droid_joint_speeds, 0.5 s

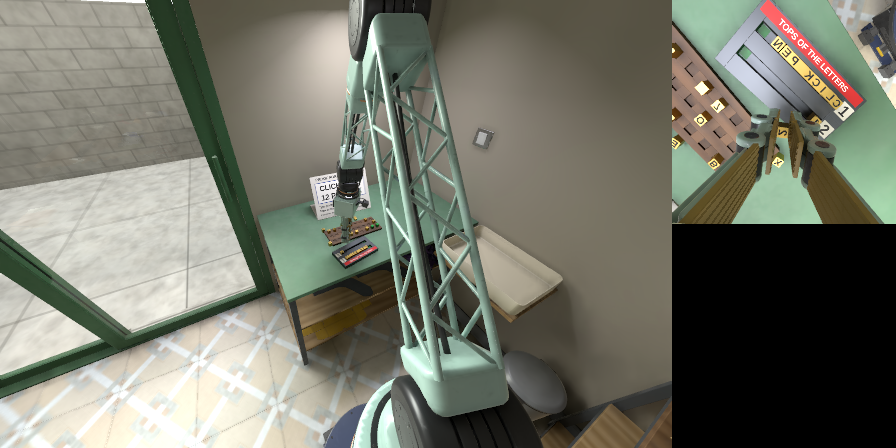R joints 18 44 111 0 25 -62, 718 -224 83, 0 0 -100, -69 73 0, 13. Torso joints 144. Base. Camera 56 171 804, 68 -35 -64, -46 -89 0

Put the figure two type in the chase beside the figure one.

[-0.01, -0.02, 0.11, 0.00, -0.11, -1.47, 1.00, 0.000, 0.000, 0.000, 0.000]
